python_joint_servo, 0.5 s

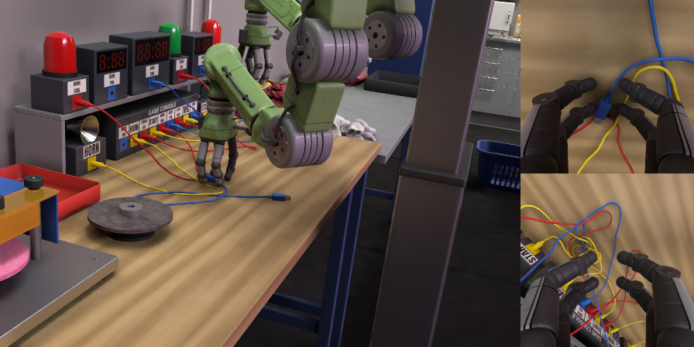R joints 30 -18 89 43 116 153 -63, 438 -401 180, -1 0 -100, -86 51 1, 24, tips 19 -20 147, 18 20 147, -18 19 146, -18 -20 146. L joints -37 -2 6 108 120 148 67, 351 -8 18, -1 0 -100, 0 100 0, 27, tips 19 21 146, 18 -21 147, -18 -21 147, -18 22 146. Torso joints 774. Base. Camera -165 1144 461, 32 -89 -32, -93 -36 9
right.servo_j([0.517, -0.315, 1.553, 0.756, 2.022, 2.666, -1.107])
right.gripper.move(0.024)
right.move_thumb(0.019, -0.020, 0.147)
right.move_index(0.018, 0.020, 0.147)
right.move_middle(-0.018, 0.019, 0.146)
right.move_ring(-0.018, -0.020, 0.146)
left.servo_j([-0.644, -0.027, 0.108, 1.878, 2.099, 2.585, 1.172])
left.gripper.move(0.027)
left.move_thumb(0.019, 0.021, 0.146)
left.move_index(0.018, -0.021, 0.147)
left.move_middle(-0.018, -0.021, 0.147)
left.move_ring(-0.018, 0.022, 0.146)
torso.move(0.774)
base.move(0.000, 0.000, 0.000)

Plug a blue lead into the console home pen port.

right.move_middle(-0.018, 0.020, 0.146)
right.move_ring(-0.018, -0.019, 0.146)
left.servo_j([-0.644, -0.067, 0.231, 1.870, 1.921, 2.791, 0.995])
left.move_thumb(0.019, 0.022, 0.147)
left.move_ring(-0.018, 0.022, 0.147)
